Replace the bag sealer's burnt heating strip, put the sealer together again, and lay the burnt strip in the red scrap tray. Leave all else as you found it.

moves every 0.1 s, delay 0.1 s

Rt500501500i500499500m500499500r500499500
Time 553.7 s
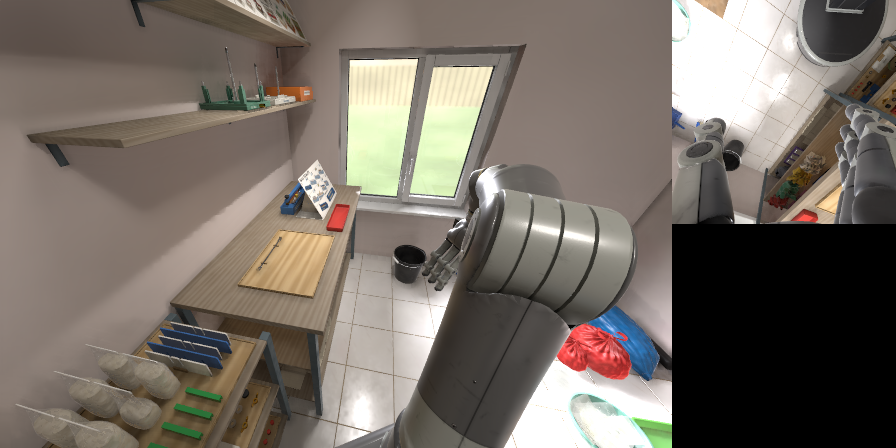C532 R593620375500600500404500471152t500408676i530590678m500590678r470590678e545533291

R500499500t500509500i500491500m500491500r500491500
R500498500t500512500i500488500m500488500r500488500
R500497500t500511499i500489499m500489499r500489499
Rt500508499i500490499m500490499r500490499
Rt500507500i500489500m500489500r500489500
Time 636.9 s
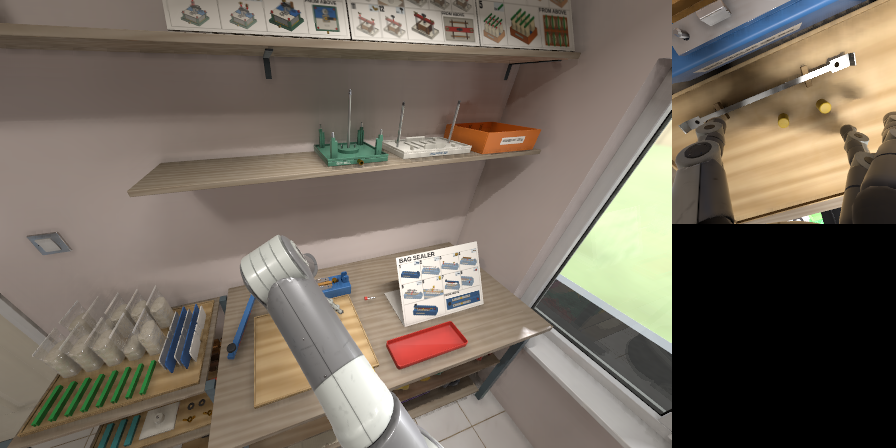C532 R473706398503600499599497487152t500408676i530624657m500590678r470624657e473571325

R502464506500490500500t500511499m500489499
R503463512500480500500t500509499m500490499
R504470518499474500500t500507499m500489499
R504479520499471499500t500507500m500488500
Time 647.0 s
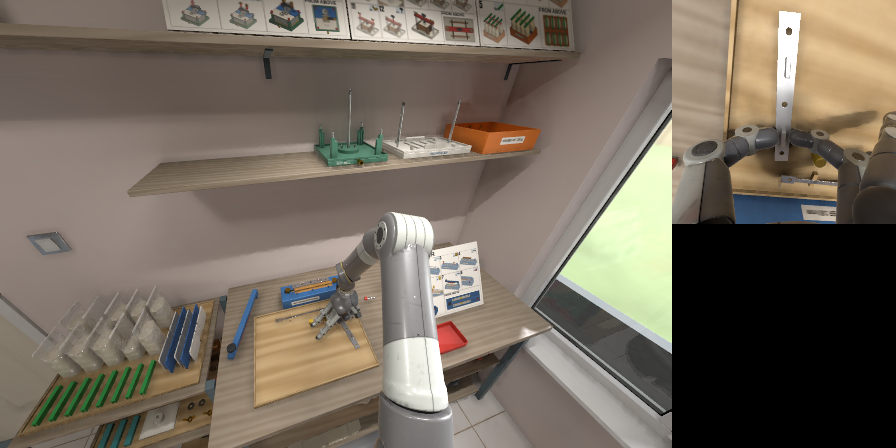C532 R506716398493600495412492453011t500481657i530625657m500516660r470621660e535569346

R500484500r500504496
R499469501500501500500r500503497
R496461505500506500500r500503497
R493460511500512500500
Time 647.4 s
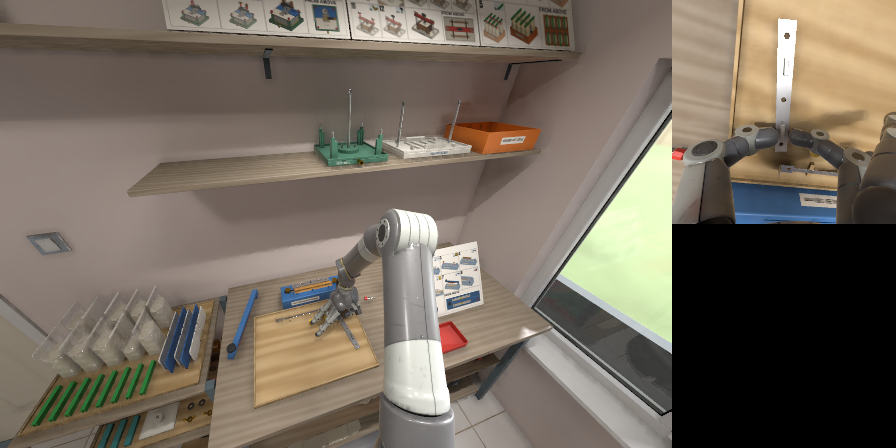C532 R506708399493600496412492454011t500481657i530625657m500516660r470621661e535564342

R489465518500519499500
R486472523499526499500r500503497
R483481527500528500500
R483489527500529500500r500503497
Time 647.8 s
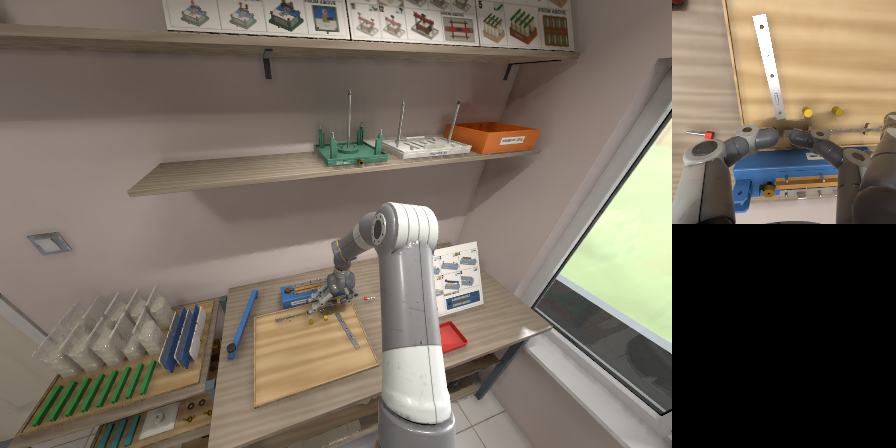C532 R502693406493600498402493481011t500481657i530625657m500516660r470619662e530558337

R484495527500529499500r500507494
R483498527500529499500r500507494
R483500527500530500500r500508493
R483500527501530500500r500503497
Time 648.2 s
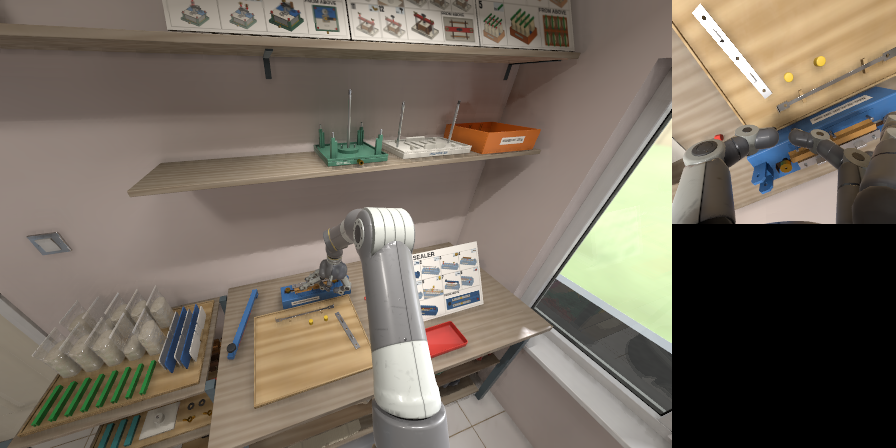C532 R493689420494600501406494532011t500481657i530625657m500516660r470623659e519565342

R484500527501529499500
R483500527500529499500
R483500527500529499500
R484500527501529500500
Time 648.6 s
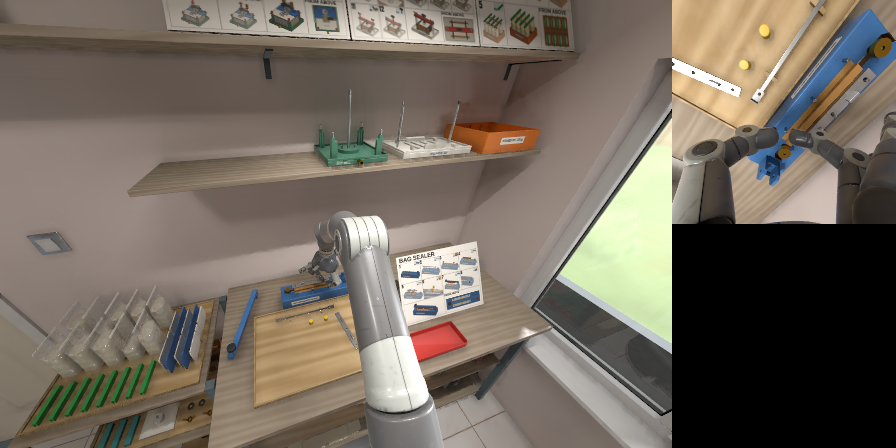C532 R486689431496600503426495567011t500481657i530625657m500516660r470625657e512571346

R484501526501528500500
R485504524500526499500
R489512518500519500500
R494517510501511500500
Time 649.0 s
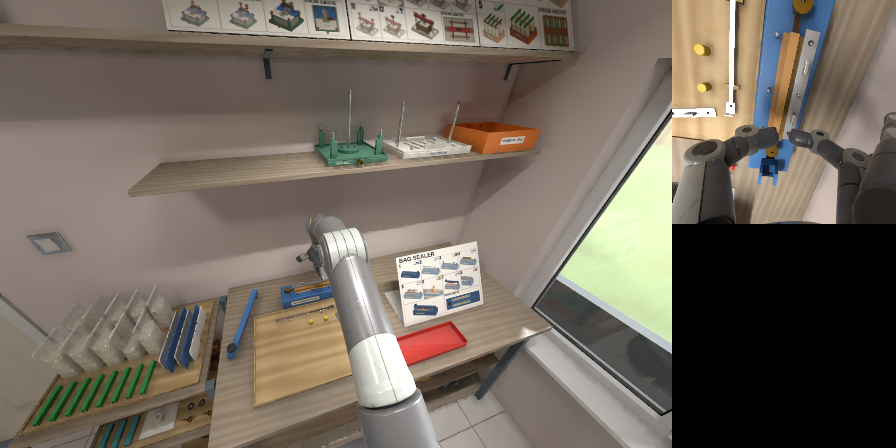C532 R479690442498600504462496593011t500481657i530625657m500516660r470625657e503584351

R498512504
hold
hold
hold
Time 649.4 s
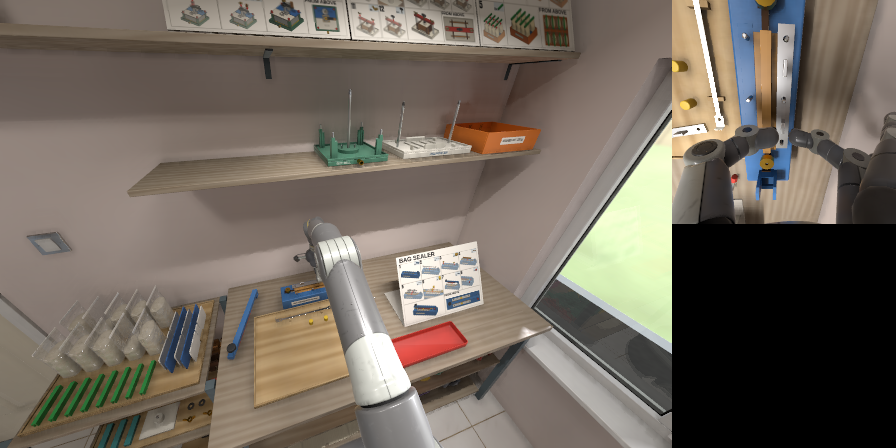C532 R478695445499600504472496596011t500481657i530625657m500516660r470625657e501590353

hold
hold
R500505501
R501510502
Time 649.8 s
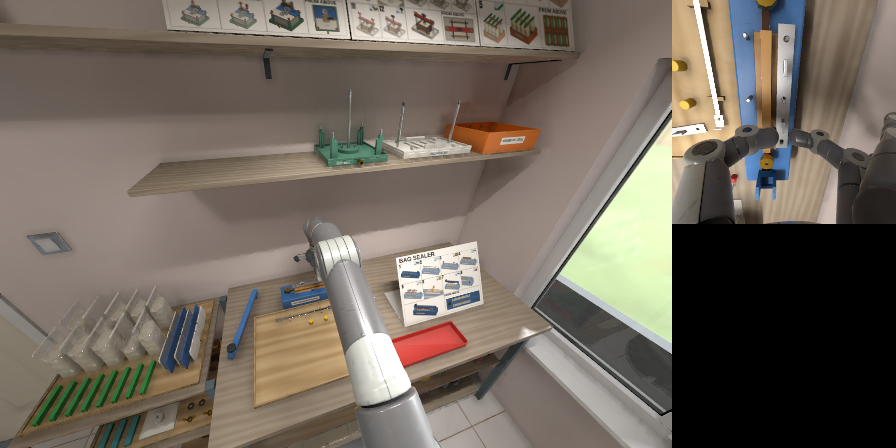C532 R478696445499600505471495596011t500481657i530625657m500516660r470625657e501590353

R501512502
R500510501
R500510499
R500510499
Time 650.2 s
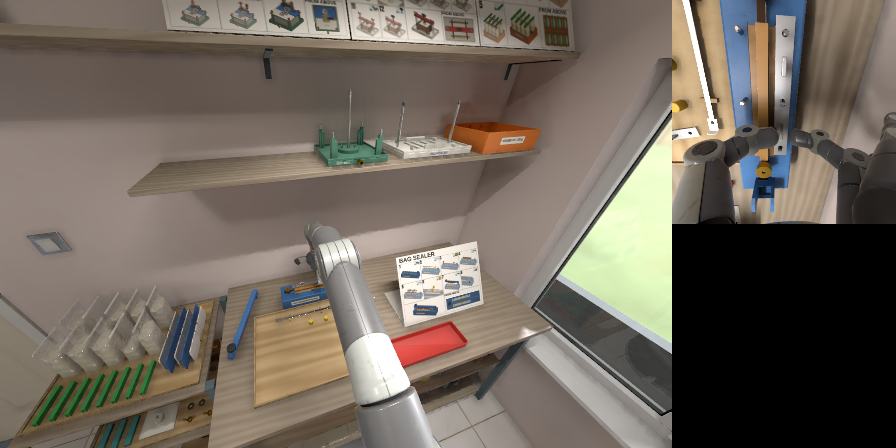C532 R478701446499600504471495596011t500481657i530625657m500516660r470625657e501593354

R500506500
hold
Rt500504501m500496500
Rm500495500
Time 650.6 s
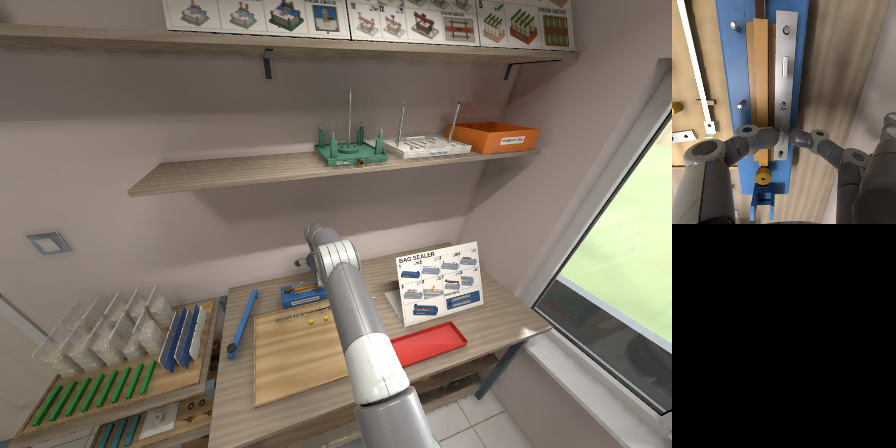C532 R478702446499600505471495596011t500482657i530625657m500516660r470625657e501594355

Rt500504501m500495500
Rt500499500m500495500
Rm500495500
Rt500505497i500497503m500491495r500497503
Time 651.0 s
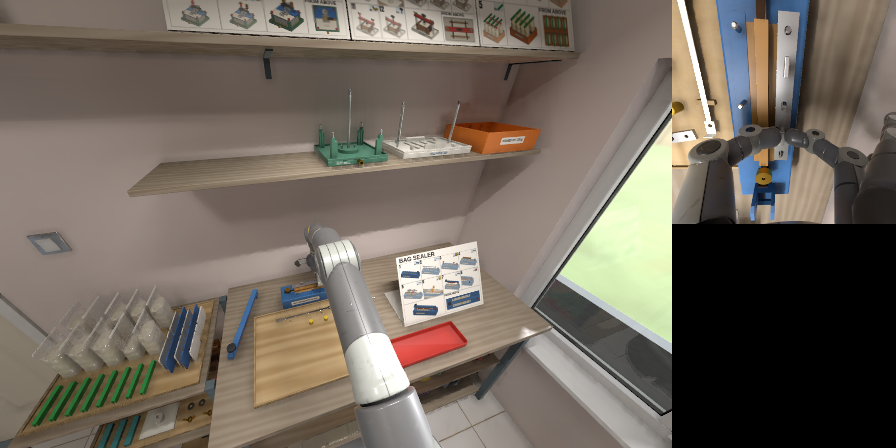C532 R478702446499600505471495596003t500484658i530625657m500510660r470625657e501594355

Rt500513493i500493506m500483488r500493506
Rt500518489i500493506m500477481r500493506
Ri500492506m500477483r500492506
Rt500517490i500492506m500475483r500492506
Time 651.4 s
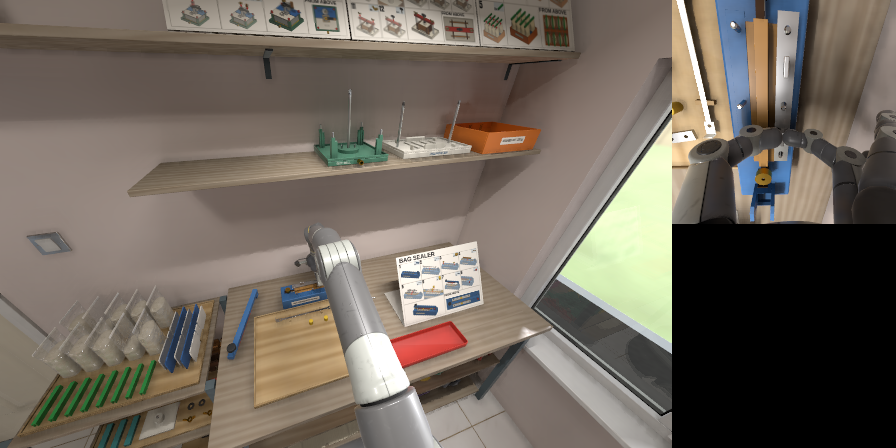C532 R478702446499600505471495596000t500486657i530618663m500508659r470618663e501594355

Ri500492506m500475482r500492506
Ri500492505r500492505
R500499500i500492505r500492505
R500495501i500492505r500492505
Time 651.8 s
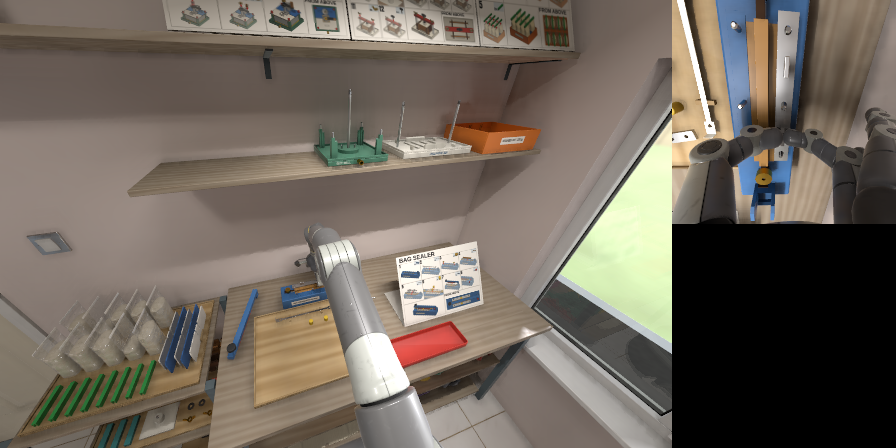C532 R478702445499600505471495596000t500487657i530608670m500508659r470607670e501593354

R500491501i500492505r500492505
R500489500
R500489500
R500487501
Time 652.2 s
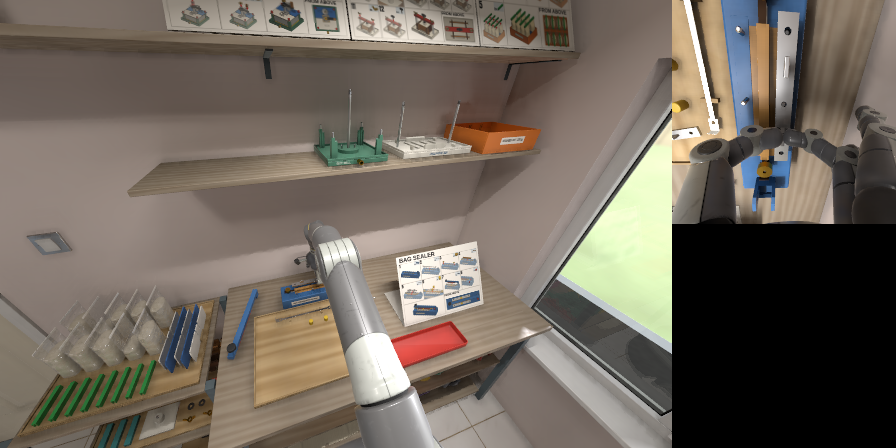C532 R478699445499600505471495596000t500487657i530600674m500508659r470600674e501592354

R500486501
R500490500
hold
hold
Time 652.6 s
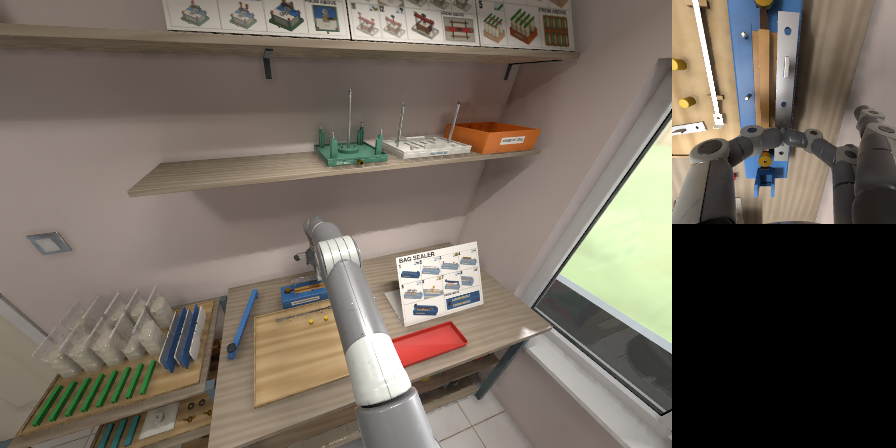C532 R478694446499600505471495596000t500487657i530600675m500509659r470600675e501589353

hold
R498487491500499501500
R496476481
R492480467500499500500
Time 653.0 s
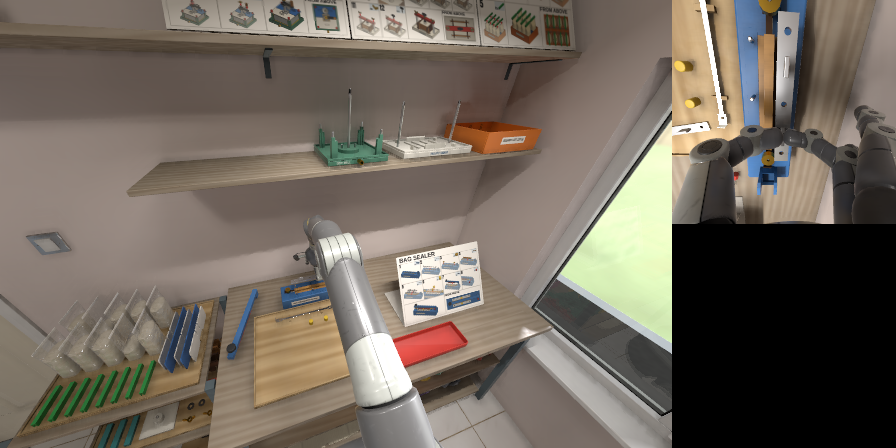C532 R477689442498600505470495595000t500487657i530600675m500509659r470600675e501582349

R489494455500498500500
R488500450500498500500
R488499448500498500500
R488499448500498500500
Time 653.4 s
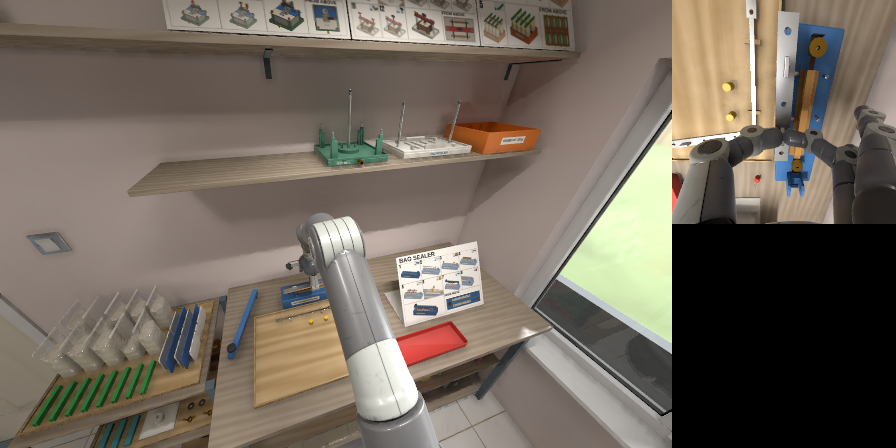C532 R472688423498600506468494595000t500487657i530600675m500509659r470600675e500569340

R487499449500498500500
R488500448500498500500e493476471
R488500448499498500500
R488502449499497500500
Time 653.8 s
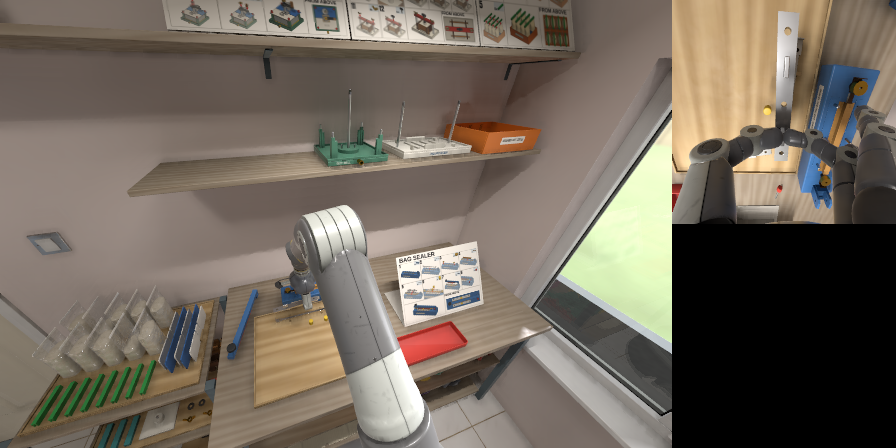C532 R467688400497600507465492593000t500487657i530600675m500509659r470600675e498556327

R489505452
R490512457500498500500
R491519462
R493526471499499500500
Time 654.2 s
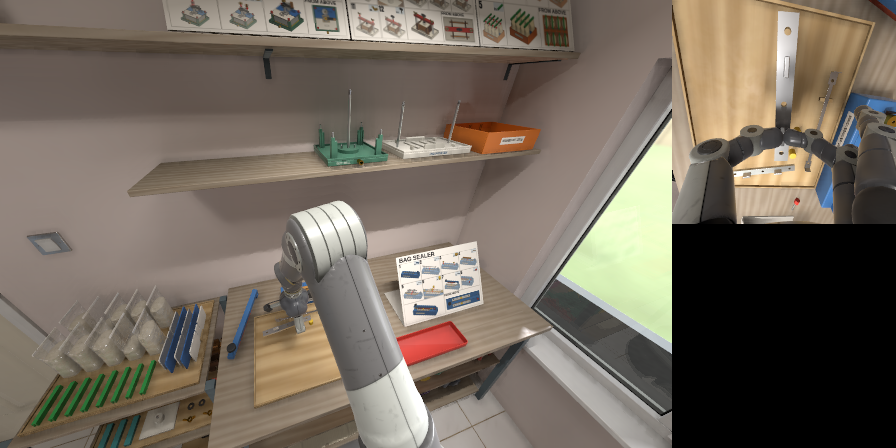C532 R462691380497600508462492592000t500487657i530600675m500509659r470600675e496549317

R495530479499499500500
R496531487
R498531491
R499529495
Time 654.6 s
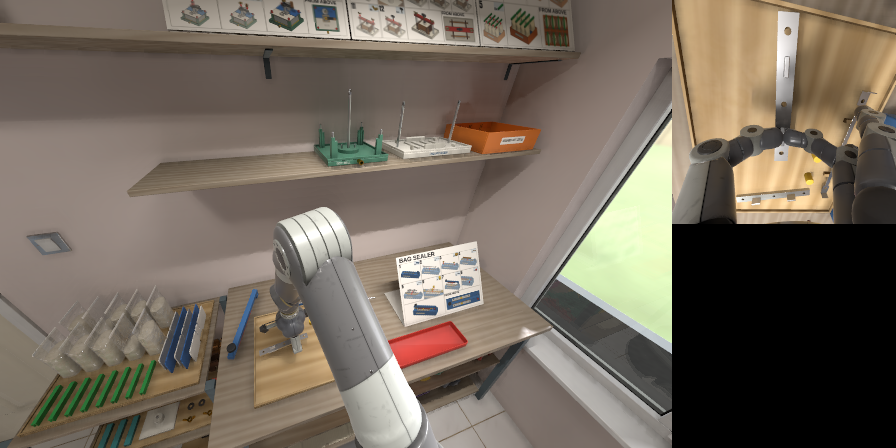C532 R460707370497600507461493592000t500487657i530600675m500509659r470600675e489554320

R500525498
R500517500
R500509500
R501504500
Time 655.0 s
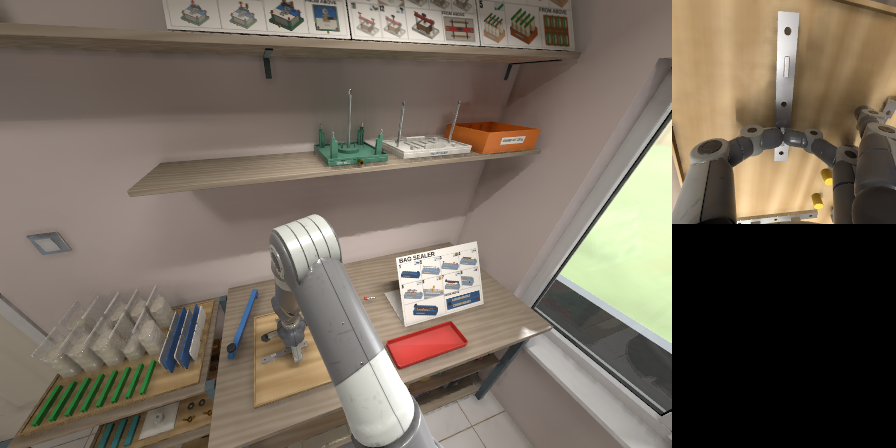C532 R460715370497600506461493592000t500487657i530600675m500509659r470600675e487559324

R500502500t500513492i500499500m500479486
Rt500505497m500491495
Rt500499500i500501500m500500501
Rt500498500i500501500m500502500
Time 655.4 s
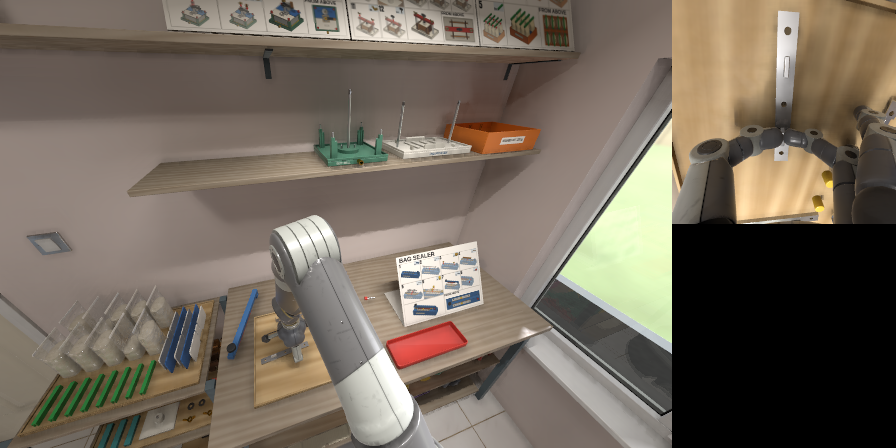C532 R460715370497600507461493592000t500487657i530599675m500509660r470600675e486560325

Rt500497500m500503500
Rt500496500m500503499
Rt500495500i500511493m500505500r500511493
Rt500497500i500518488r500515491
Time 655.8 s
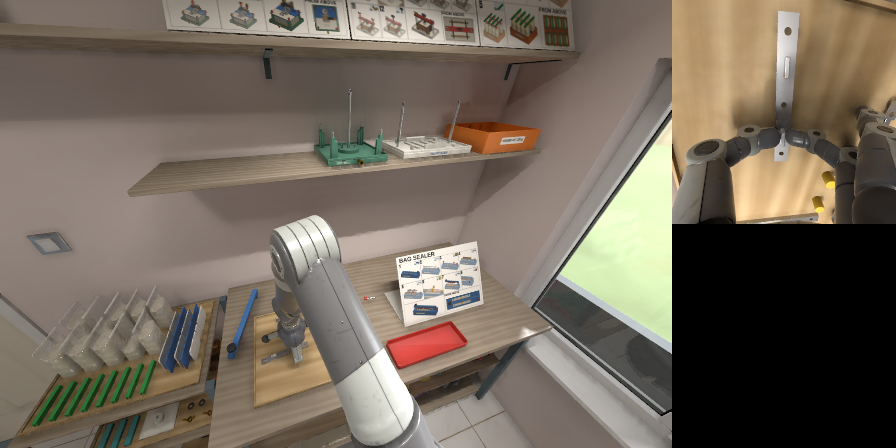C532 R460716370497600507461493592006t500483657i530600675m500512659r470600675e486560325

Rt500500501i500518488r500515490
Ri500513490r500513490
Ri500508493r500509492
Ri500505495r500511491
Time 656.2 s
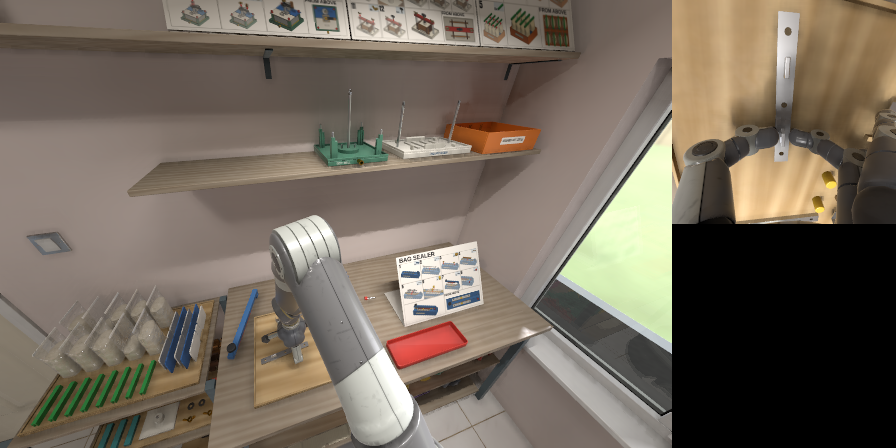C532 R460716370497600507461493592011t500482658i530620661m500516660r470615665e486560325

Ri500504497
Rr500508493
Ri500501499r500503497
R501498500
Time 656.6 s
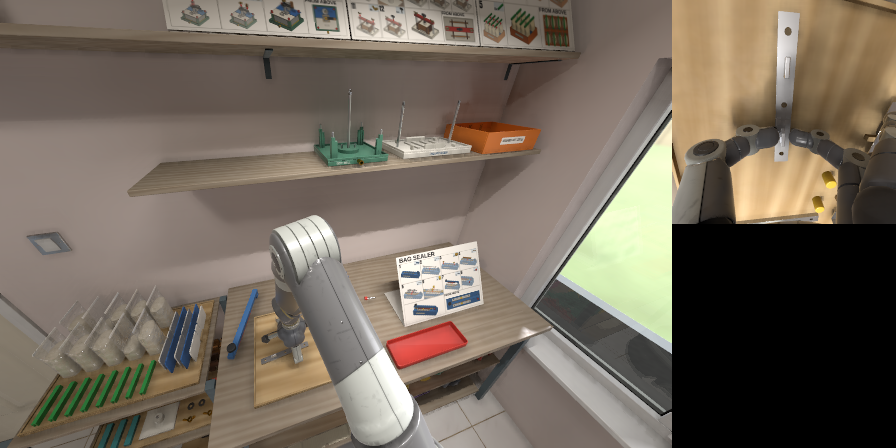C532 R460716370497600507461493592011t500482658i530624657m500516660r470625657e486560325

R501486500
R500471501
R501463506
R503461513t500496500m500503500
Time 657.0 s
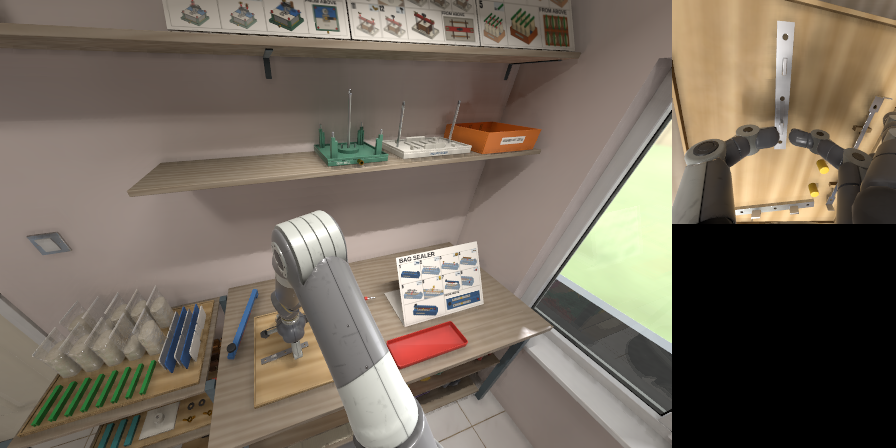C532 R460707370496600507461492592011t500482658i530624657m500516660r470624657e489556321

R506466524499501500500t500495500m500505500
R508473534499502499500
R510483542498502499500
R510492547498502499500
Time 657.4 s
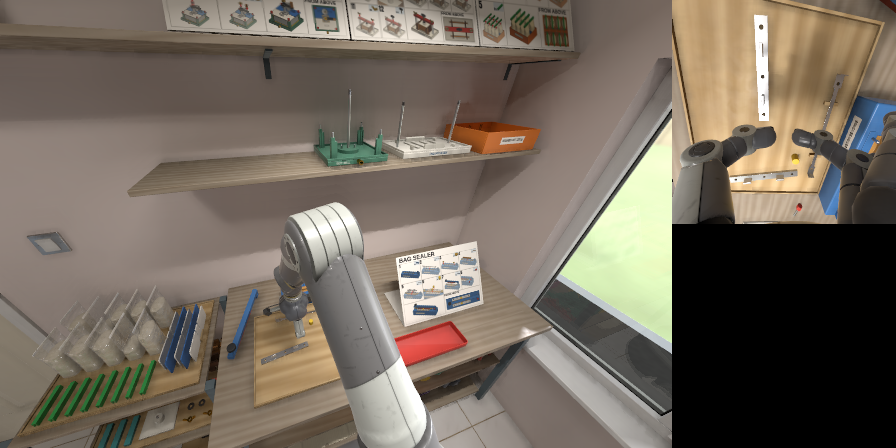C532 R462693383497600506462493592019t500478658i530624657m500520660r470624657e495550318

R511498549498503499500
R511500549499503499500
R511500549499502500500
R511499550499502500500
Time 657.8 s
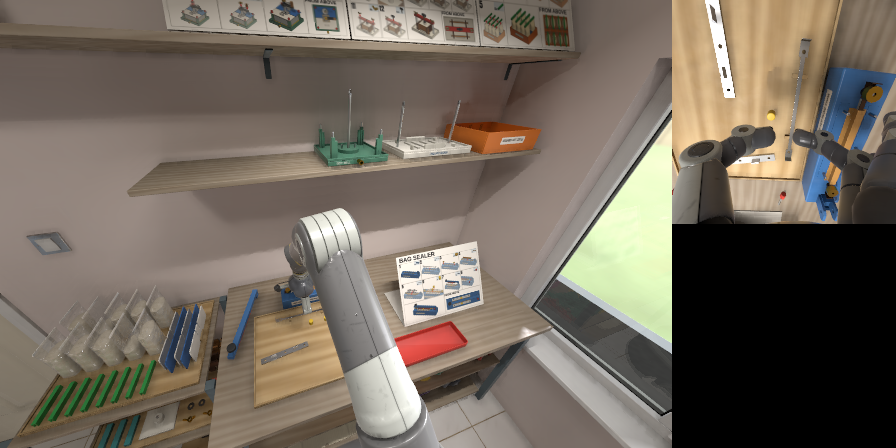C532 R467692404499600503466497594020t500477658i530624657m500521660r470624657e496558329

R511500550499503500500
R511501549500503499500
R511501547500502499500
R510502544500502500500
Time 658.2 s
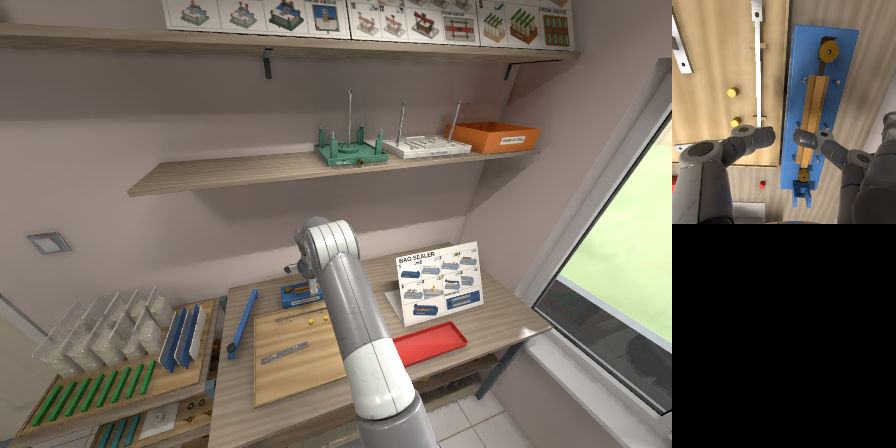C532 R472692426500600501470499595020t500477658i530624657m500521660r470624657e497572342

R508510532500502500500
R503518517
R500513506
R500504501
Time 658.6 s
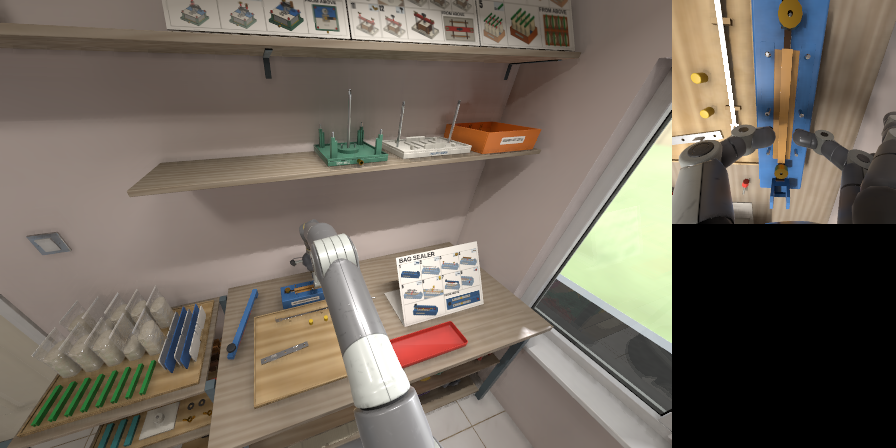C532 R475697438500600499472501596020t500477658i530624657m500521660r470624657e498587351

hold
hold
hold
hold
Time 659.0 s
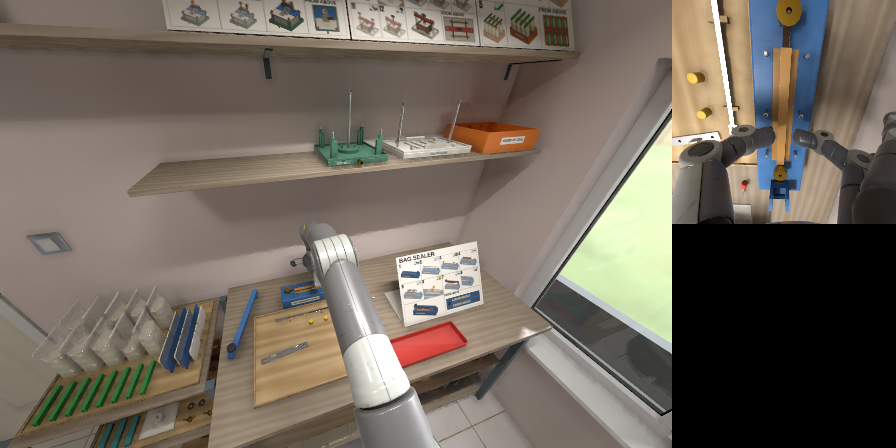C532 R475697438500600500472500596020t500477658i530624657m500521660r470625657e499587351

R500505500
R500511500
R500512500
R500510500
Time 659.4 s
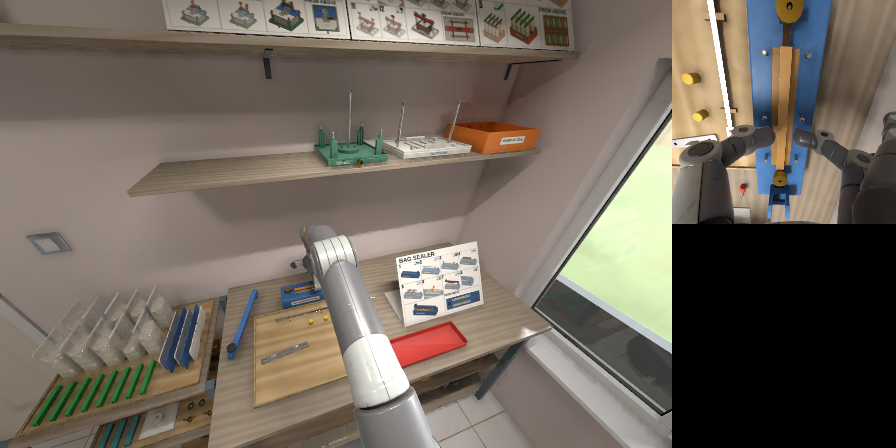C532 R475700438500600500472500596020t500477658i530624657m500521660r470625657e498588352

R500510500
R500510500
R500506500
hold
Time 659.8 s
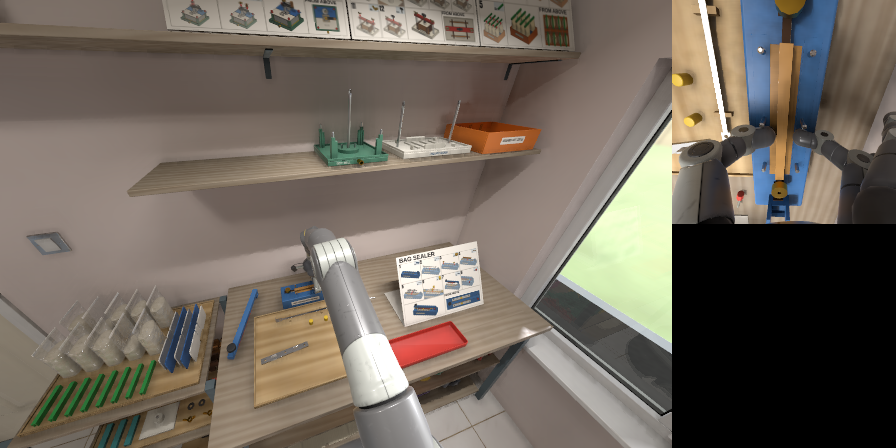C532 R475705438500600500472500596020t500477658i530624657m500521660r470624657e498591353

Rt500506500m500496500
Rt500507500m500495500
Rm500495500
Rt500504500m500495500
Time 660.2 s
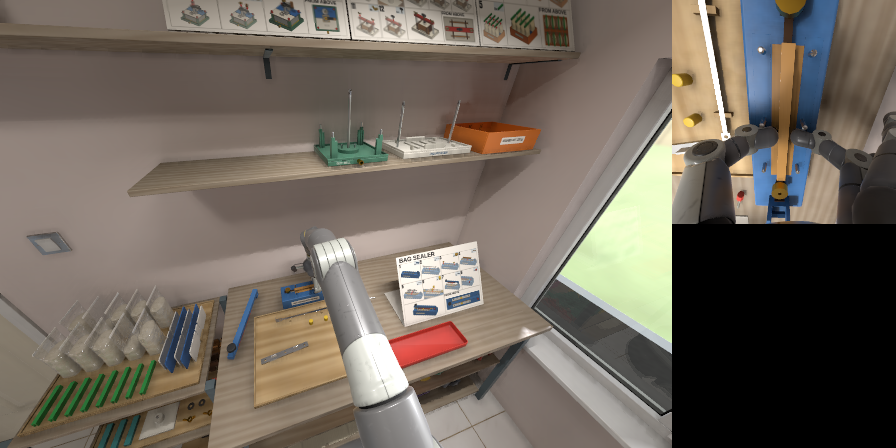C532 R475705438500600500472500596012t500482658i530624657m500517660r470625657e498591353

Rt500498500m500495500
Rt500500499m500498499
Rt500503497i500496504m500494496r500495504
Rt500507496i500493506m500490494r500493506
R500499500t500508496i500493506m500489494r500492506
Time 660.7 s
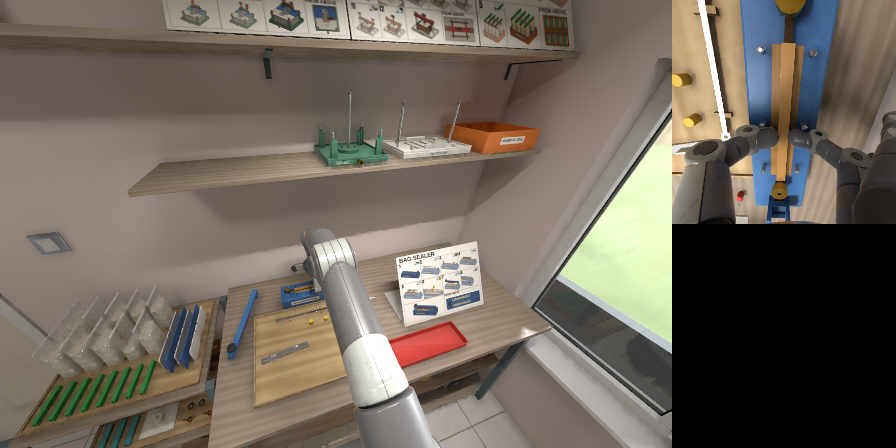C532 R475705438500600500472500596008t500482657i530621660m500514659r470621660e498591353

R500496500t500508496i500492506m500488494r500492506
R500492500i500492506r500492506
R500489500i500492506r500492505
R500487500i500492505r500492505
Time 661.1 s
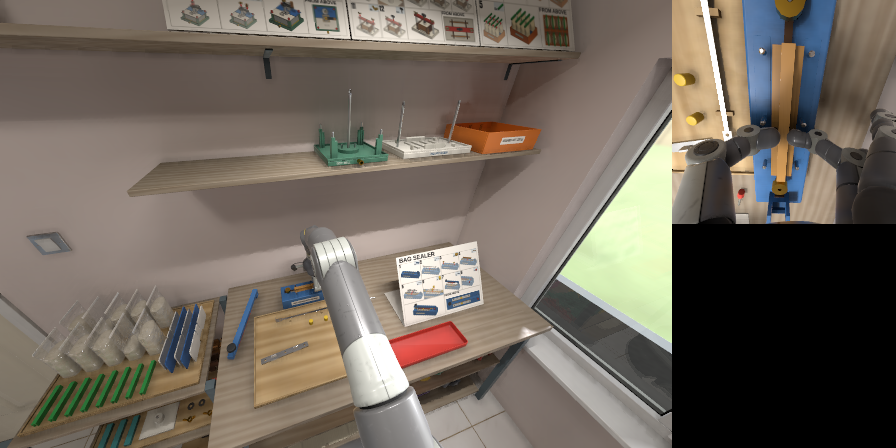C532 R475702438500600500472500596007t500483657i530613666m500514659r470612666e498590352

R501485500499500500500i500492505r500492505
R501485500i500492505r500492505
R500491500i500492505r500492505
R500497500i500493503r500492504
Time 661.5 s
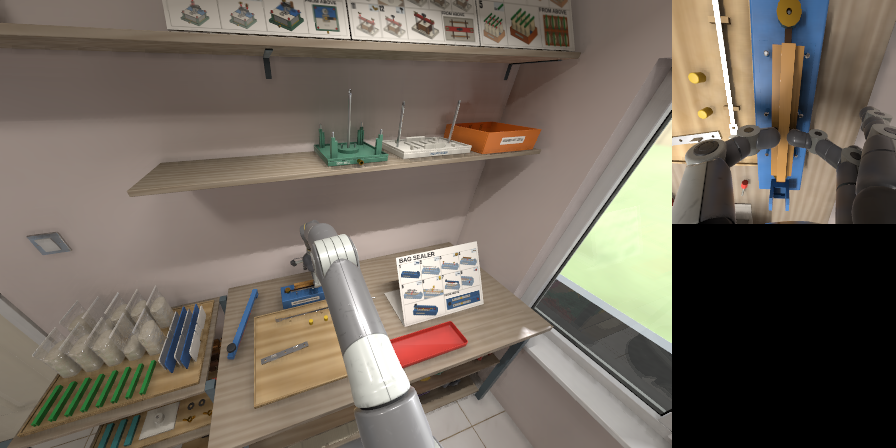C532 R475696438500600500472500596007t500483657i530604672m500514659r470603672e499587351

hold
hold
R504484501500502500500i500497501r500497501
R509470502500504500500
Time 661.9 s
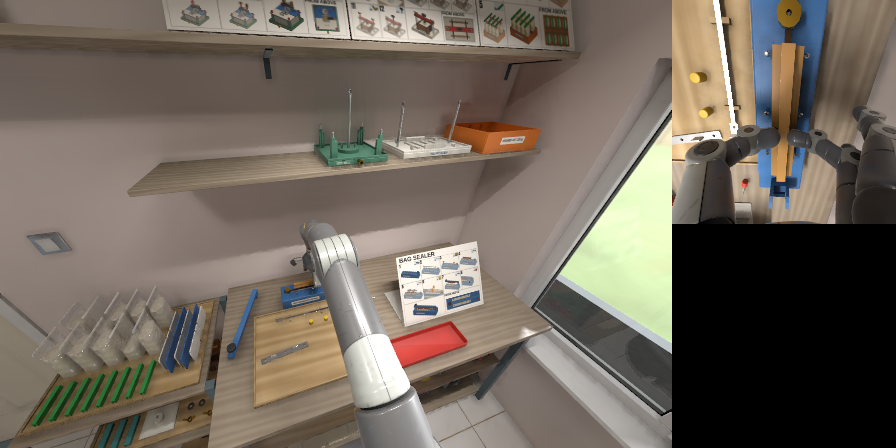C532 R476694438500600499473501596007t500483657i530597675m500514659r470596676e499586350

R523471506501509501500
R537481510501515501500
R547491513500519500500
R549498513500521500500
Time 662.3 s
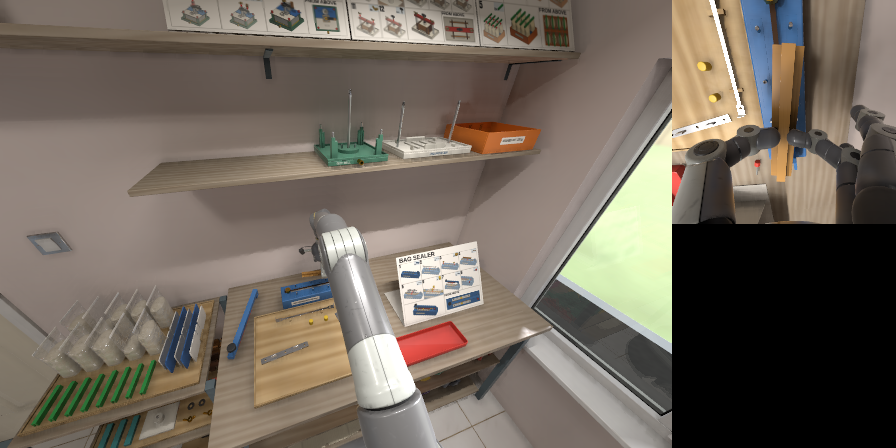C532 R488684442499600501489499599007t500483657i530595676m500514659r470594676e503581350

R549501513501521500500
R550500513501521500500
R549502513501520500500
R547506513502519500500
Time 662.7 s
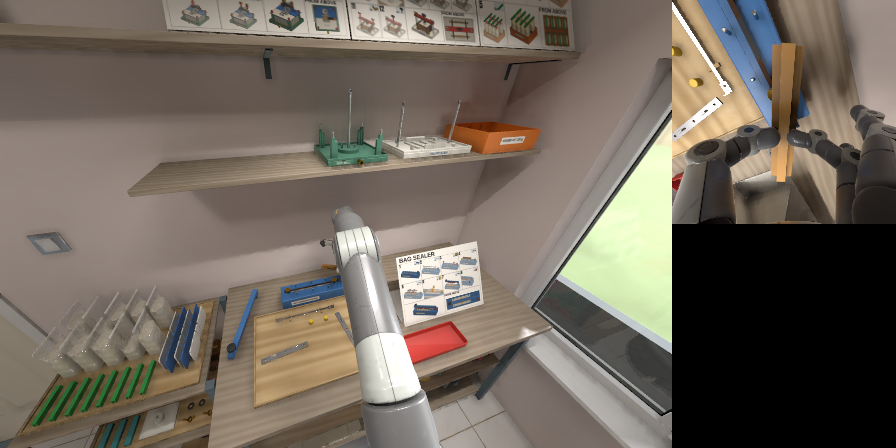C532 R510684448500600502523498597007t500483657i530595676m500514659r470594676e512583353

R542512512502518500500
R538516510501516499500
R531523508501514499500
R525527507501511500500
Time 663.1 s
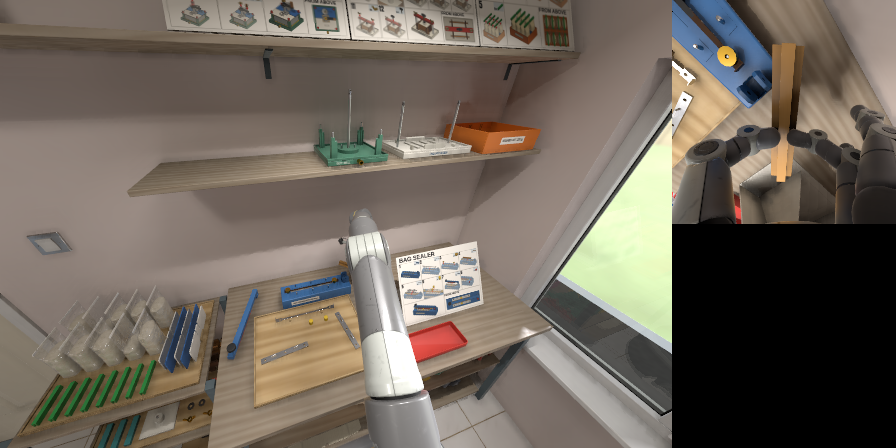C532 R530692453501600503550496587007t500483657i530595676m500514659r470594676e520591358

R519530505501507500500
R514531504501505500500
R508531502501504500500
R505529502
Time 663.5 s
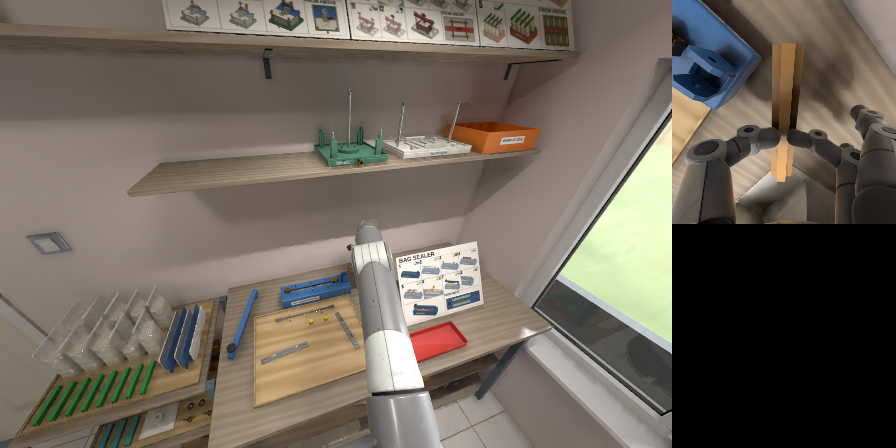C532 R536704455501600504557496582007t500483657i530595676m500514659r470594676e523599360

R502527501
R500524500
R500516500
R500508500
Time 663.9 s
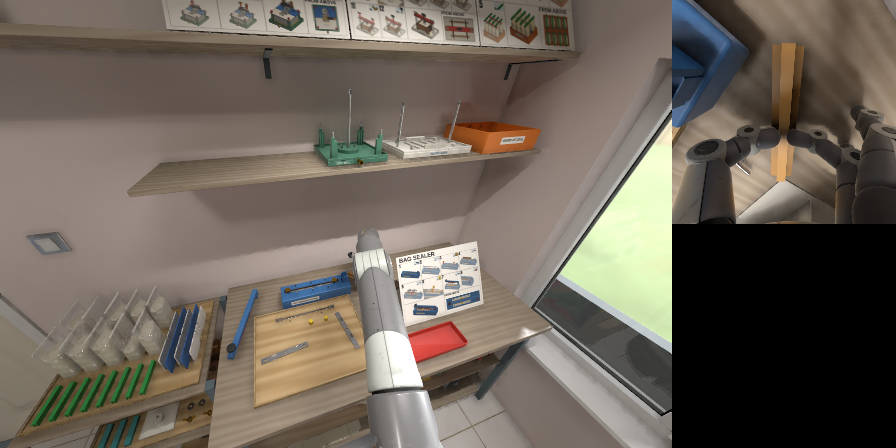C532 R537716455501600504558496581007t500483657i530595676m500514659r470594676e525606362

R500503500500501500500
R500502500t500506498m500491496
Rt500502499m500497499
Rt500499500m500501500
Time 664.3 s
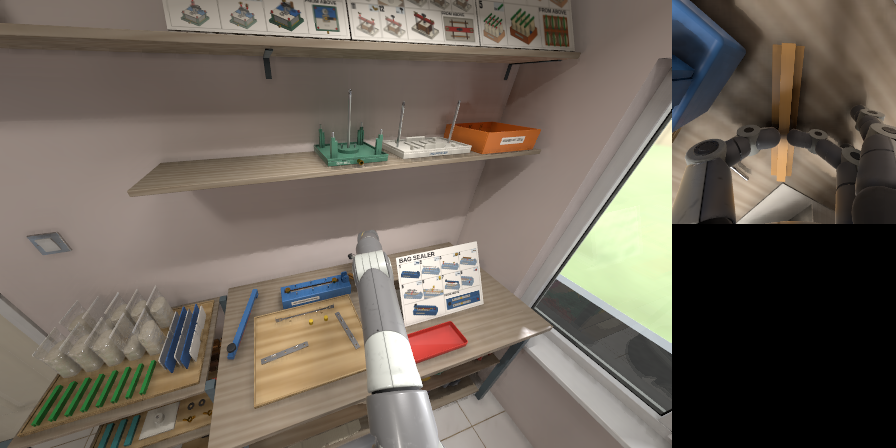C532 R537717455502600504558495581007t500483658i530595676m500514660r470595676e525608363

R500501499t500498500m500502500
Rt500496499m500503499
Rt500495499m500504499
Rt500496500i500512494m500505500r500511494
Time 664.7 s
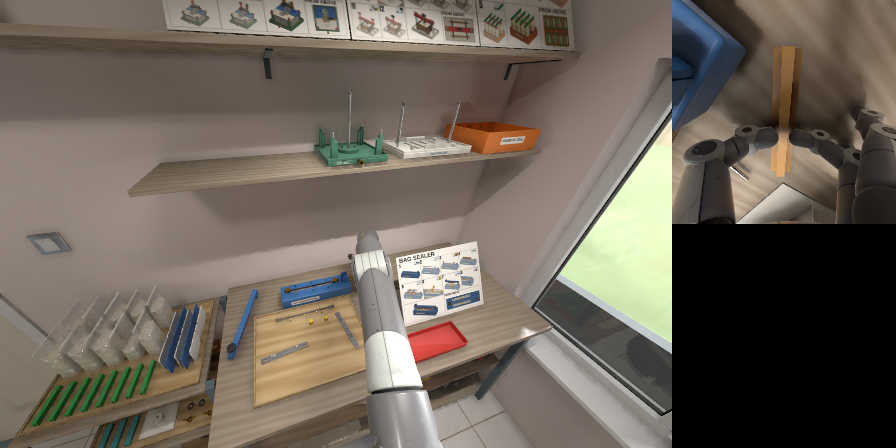C532 R537717455502600505558495581013t500480657i530595676m500517659r470595676e524608363

Ri500518490r500522488
Ri500519488r500528482
Ri500516489r500518488
Ri500511492r500509493
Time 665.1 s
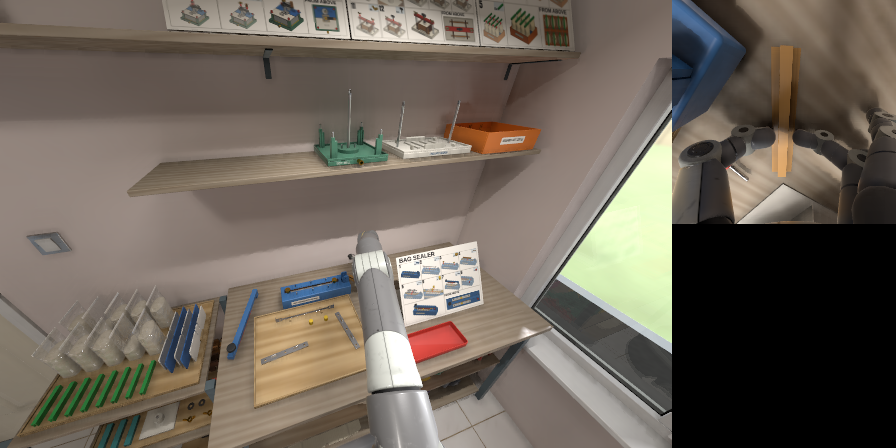C532 R537718455502600504559496581020t500477657i530613666m500521659r470619662e525608363

Ri500507494r500503497
Ri500505496
hold
Rr500501499
